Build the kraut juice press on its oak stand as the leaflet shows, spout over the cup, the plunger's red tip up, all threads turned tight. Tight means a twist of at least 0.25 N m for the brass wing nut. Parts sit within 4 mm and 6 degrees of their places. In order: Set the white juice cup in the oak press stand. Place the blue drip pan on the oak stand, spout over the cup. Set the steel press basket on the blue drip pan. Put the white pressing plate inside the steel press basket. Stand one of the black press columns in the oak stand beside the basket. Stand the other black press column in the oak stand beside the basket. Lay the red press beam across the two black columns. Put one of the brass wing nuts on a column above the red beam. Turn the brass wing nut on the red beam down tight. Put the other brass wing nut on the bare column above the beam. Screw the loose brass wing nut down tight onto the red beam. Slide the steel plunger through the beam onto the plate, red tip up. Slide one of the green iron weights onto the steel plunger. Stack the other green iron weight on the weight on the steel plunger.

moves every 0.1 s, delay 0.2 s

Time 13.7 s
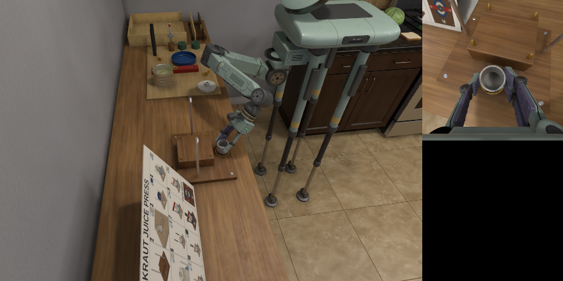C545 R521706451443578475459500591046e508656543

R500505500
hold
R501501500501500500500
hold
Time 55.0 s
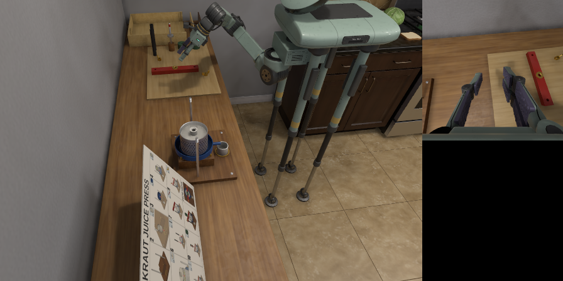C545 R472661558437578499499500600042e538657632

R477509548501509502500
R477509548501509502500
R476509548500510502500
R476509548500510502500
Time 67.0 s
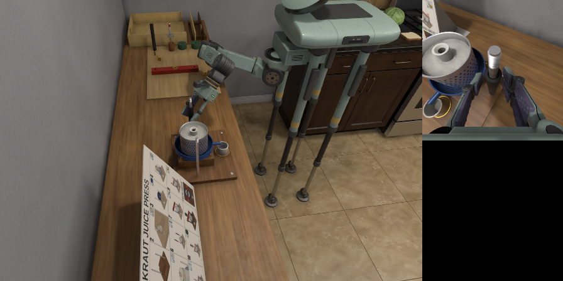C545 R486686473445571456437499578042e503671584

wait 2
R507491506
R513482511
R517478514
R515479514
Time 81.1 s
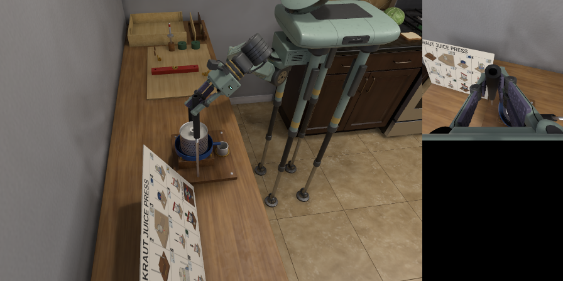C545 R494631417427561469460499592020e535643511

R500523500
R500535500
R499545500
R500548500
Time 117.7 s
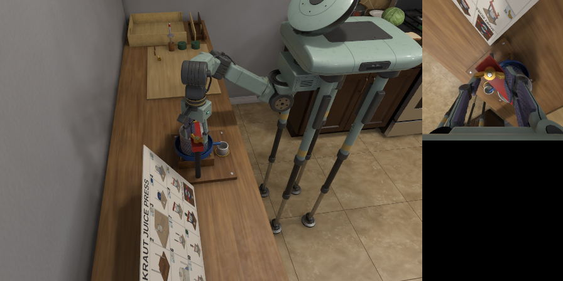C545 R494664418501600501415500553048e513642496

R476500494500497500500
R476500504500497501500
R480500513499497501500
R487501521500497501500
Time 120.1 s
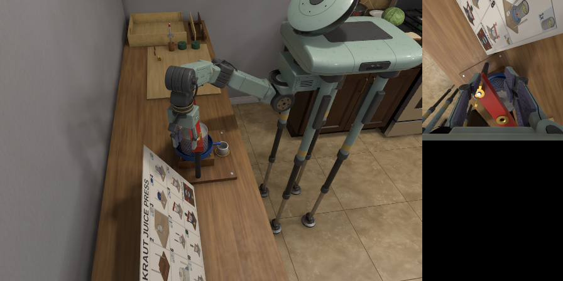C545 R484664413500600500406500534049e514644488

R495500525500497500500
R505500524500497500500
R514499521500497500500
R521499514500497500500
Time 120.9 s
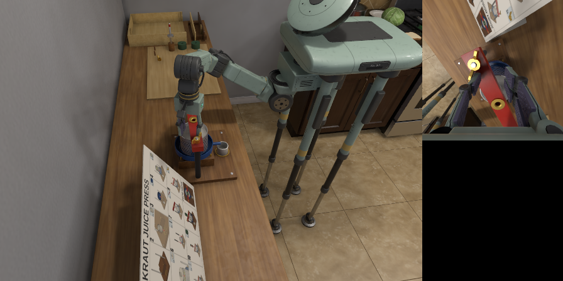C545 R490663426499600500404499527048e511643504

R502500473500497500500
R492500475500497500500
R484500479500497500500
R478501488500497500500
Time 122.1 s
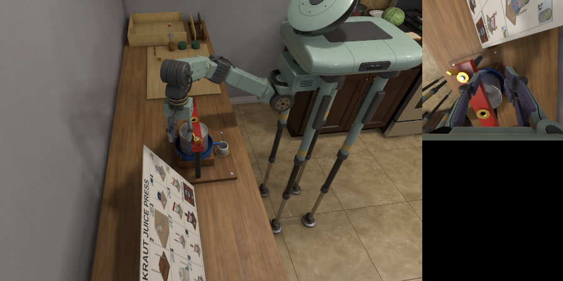C545 R482664423499600499401499513048e511644498

R524500499501497499500
R522500488501497500500
R517500480500497500500
R508500474500497500500
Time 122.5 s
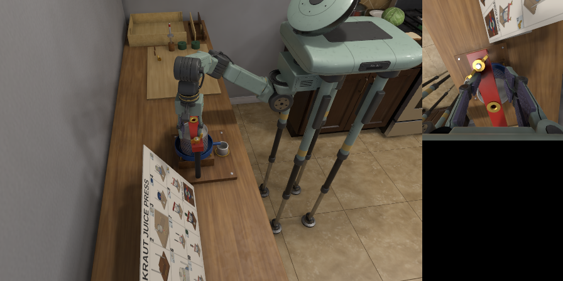C545 R490664424499600500400499510048e511643502

R501500476500496500500
R502501490500490499500
R504502507500486500500
R503501510499490500500
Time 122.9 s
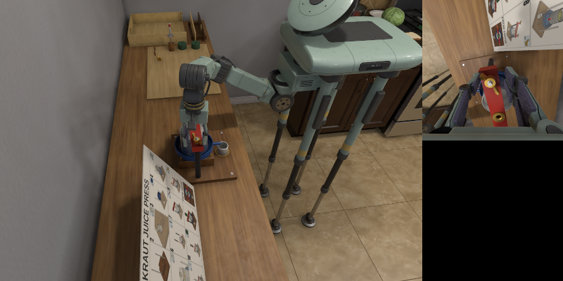C545 R494663414499600500400499503048e513643493

R501500504
hold
R500500500500500500462
hold
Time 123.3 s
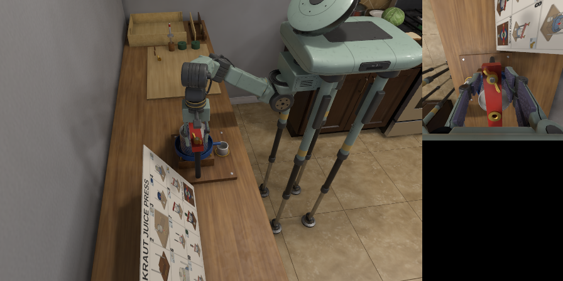C545 R495664417500600499400500491048e512644496

hold
hold
hold
hold
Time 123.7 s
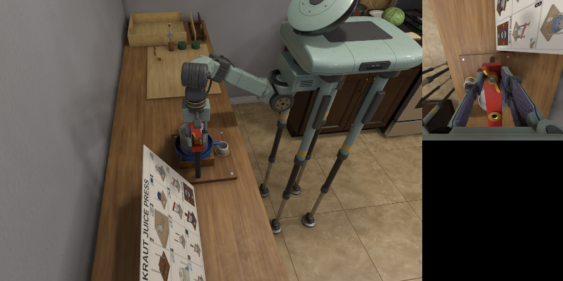C545 R494664417499600499400499491026e512644496

hold
hold
R499500499500504500500
R499500499500522500500
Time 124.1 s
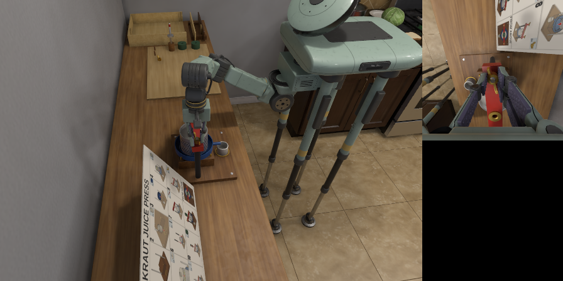C545 R495664417500600499400500491020e512644496

R499500499500542500500
R499500500500551500500
R499500500500554500500
R499500500500553500500
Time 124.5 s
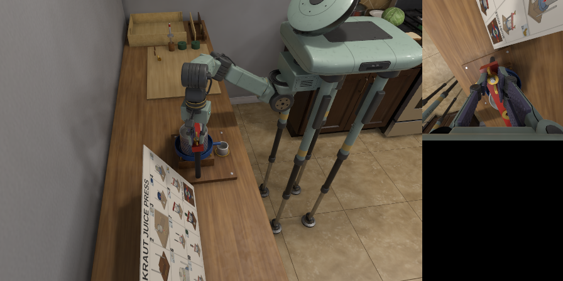C545 R495664417500600500405500532020e513642497

R500500500500551500500e502497501
R500500500499542500500
R500500499499530500500e499501500
R500500499500517500500
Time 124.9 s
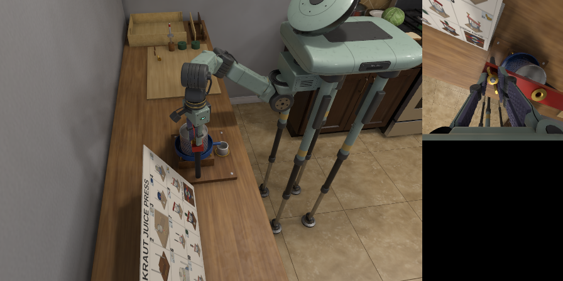C545 R495664417500600500459500591020e515639498

R500500499500507500500
hold
hold
R500500499500503500518
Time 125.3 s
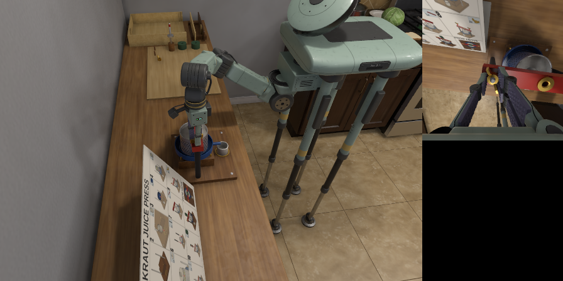C545 R495664417500600500472500596020e514639498

hold
hold
hold
hold
hold
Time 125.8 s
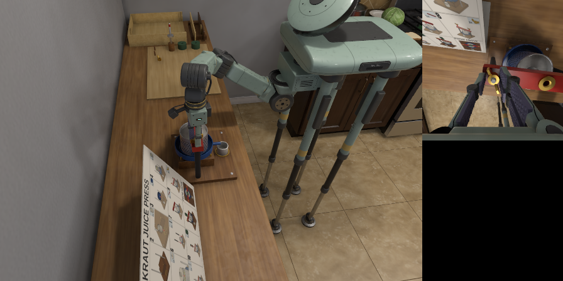C545 R495664417500600500473500596032e514639498

hold
hold
R511498504
R522497507e499499510
R527496508e498500510
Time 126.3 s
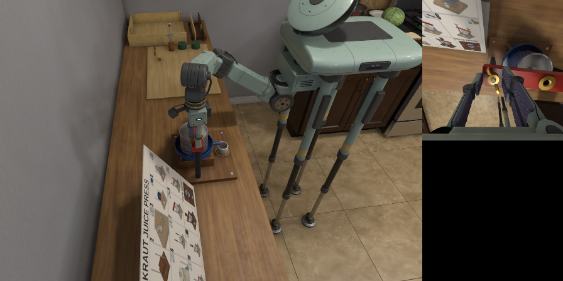C545 R496664417500600500474500597038e515638499

R528497508e498500510
R529498511e499498513
R528498516e499498516
R523499520
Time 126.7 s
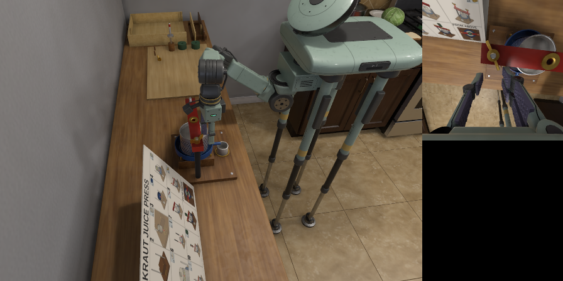C545 R507663420499600499474500597038e514638502

R517501521
R511501516
R507500511
R504500507
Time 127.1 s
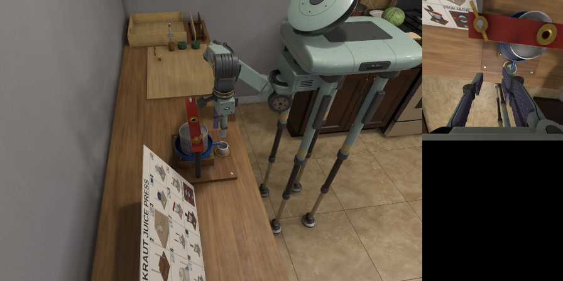C545 R517662429499600499474501597038e514637511

R503500504
hold
hold
hold
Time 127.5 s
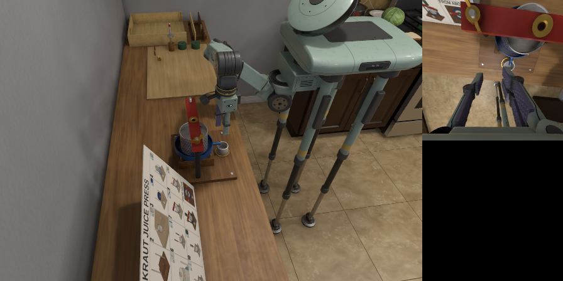C545 R518662431500600499474500597038e514637514

B500497500
B500490500
B500481501
B500473501
B500470501
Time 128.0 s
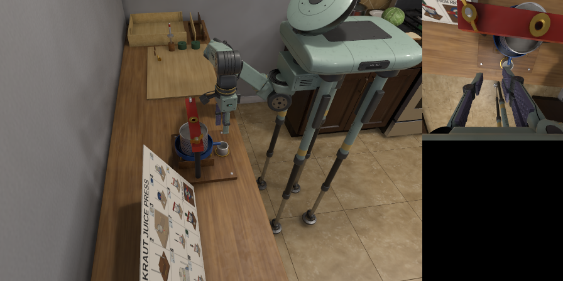C545 R518663434500600500474500597038e514637516

B500471501
B500477501
B500487500
hold
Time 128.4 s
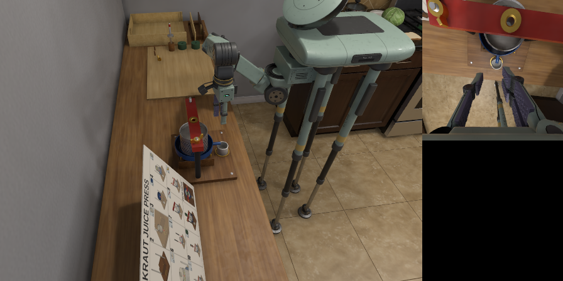C545 R516662446500600499474500596038e512637528

hold
hold
hold
hold
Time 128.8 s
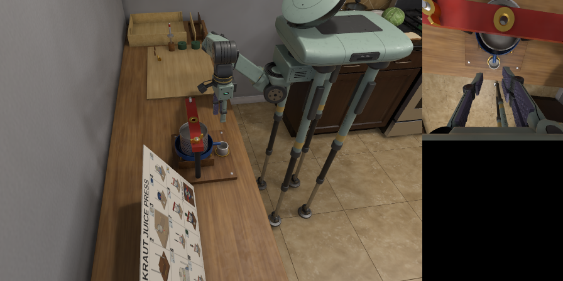C545 R516662448500600500474500596038e511637531

hold
R498498505500501500500
R494497513500502501500
R488500527499503502500
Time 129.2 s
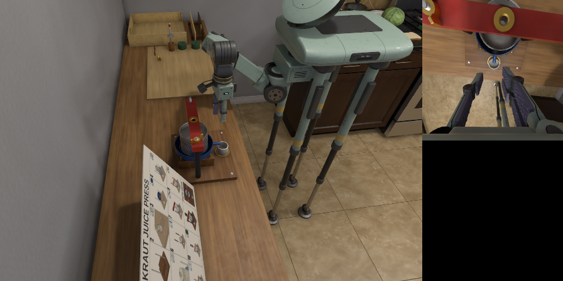C545 R516662448500600500474500597038e511637531

R483505539499505502500
R480508546500506502500
R478509549500507503500e502513546
R478509548500507503500e504515545
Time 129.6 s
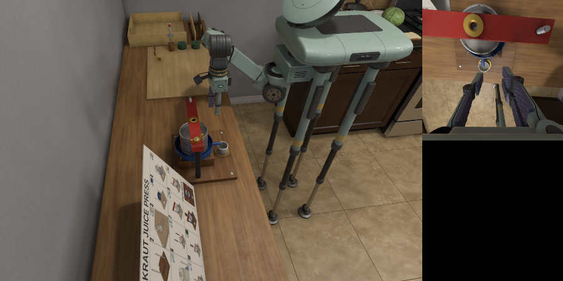C545 R509664464496600499481501598038e512639547

R478509549500507503500e506515544
R479509549501507503500e509515542
R478509549501508503500
R478510549500508503500
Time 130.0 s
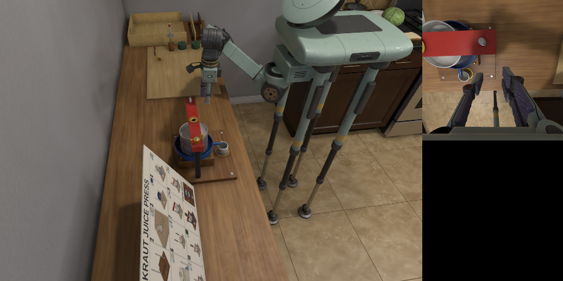C545 R501667483492600498490501600038e514645562

R479510549500507503500e525505541
R479510549501507503500e528502538
R479509549501508503500e525506533
R478510548501508503500e529503530
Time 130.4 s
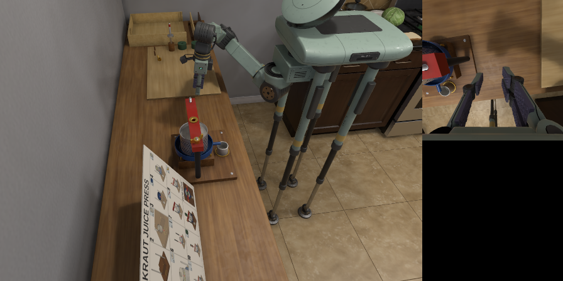C545 R492672505487599499501501600038e521650581

R478510548501507503500e529502527
R478509550501507503500
R478510549501508503500
R478511548501508503500e526501518
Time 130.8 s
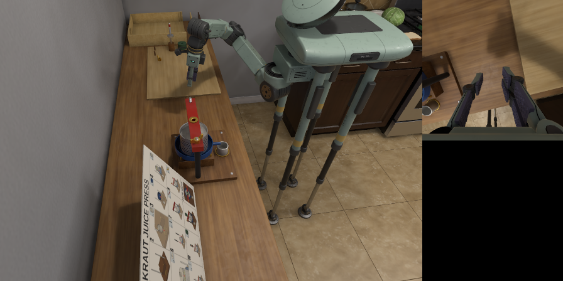C545 R483676526483599502513500599038e534652594

R479510548501508503500e527498516
R479509549501508503500
R478510549501508503500
R478510549501508503500
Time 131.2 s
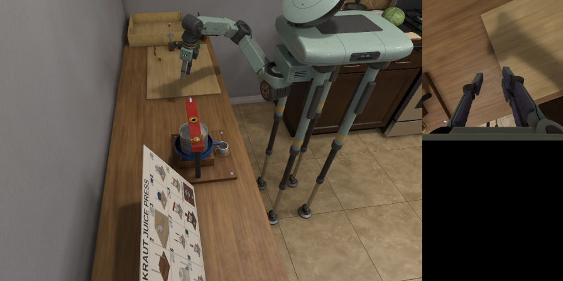C545 R472681550479598505526500597038e546656604

R478510549502508504500
R478510547502507504500
R477510548502508503500
R478510548502508503500
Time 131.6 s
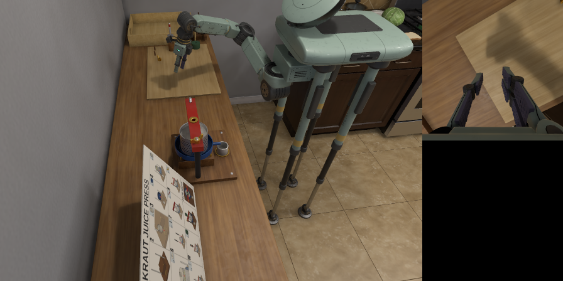C545 R464685570476597509536500593038e550659607

R478510547502508503500
R477510548502508504500
R477511547502507503500
R477511547502508503500
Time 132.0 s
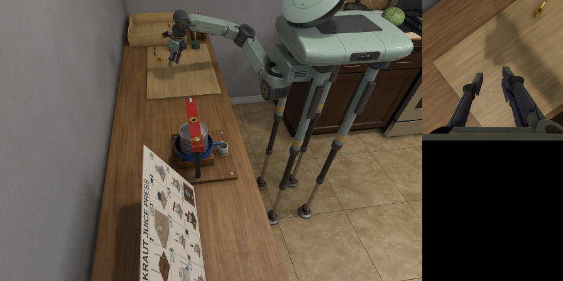C545 R453690594474595515548500588038e551663609

R477511547502508503500
R477511548502508504500
R476511548502508504500
R476512546503507503500
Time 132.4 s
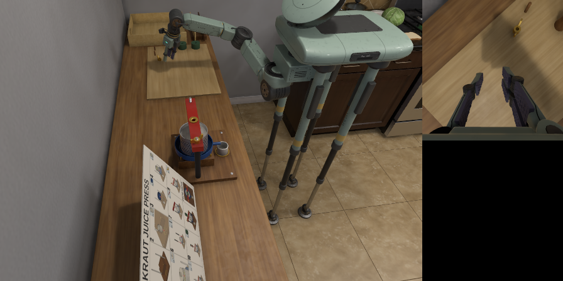C545 R445694612472594519557500582038e548665609

R476512545503507503500
R478511540502507503500
R481511534502506502500
R486509522502503502500
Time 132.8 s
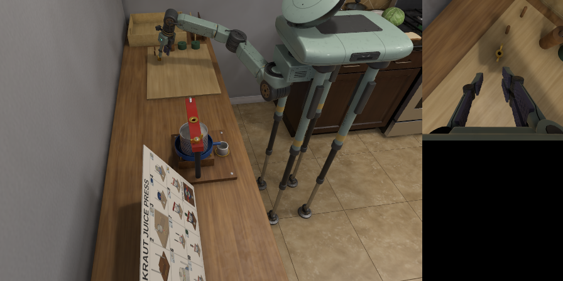C545 R435700635471592525567500575038e538669605

R491507512502502502500
R495505505501501501500
R496504502
hold
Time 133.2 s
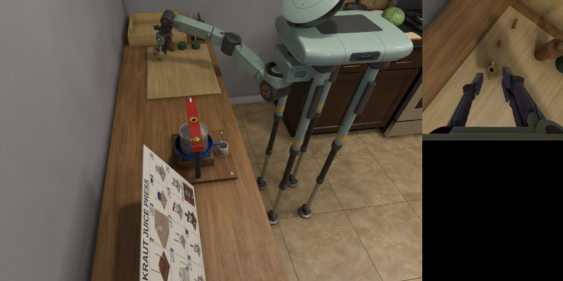C545 R431703642471592528569500572038e534670602

hold
hold
hold
hold
hold
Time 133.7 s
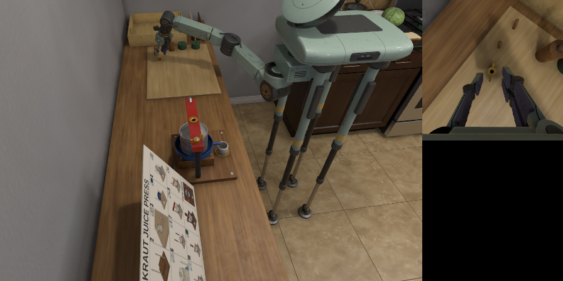C545 R431704642471591528569500572038e533671602

hold
R500500499
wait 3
R497506501
R495513503500501501500
R494516504
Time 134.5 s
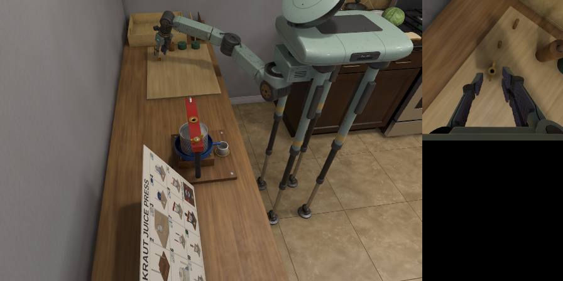C545 R431704642471591528569500572038e533671602

R495516505
R496513504
R497509503500500500500
R498505501
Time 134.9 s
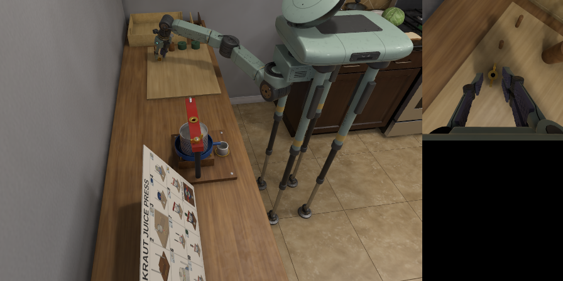C545 R428711644471591528570500572038e531674601

R499502500
hold
R500500500500500500472
hold
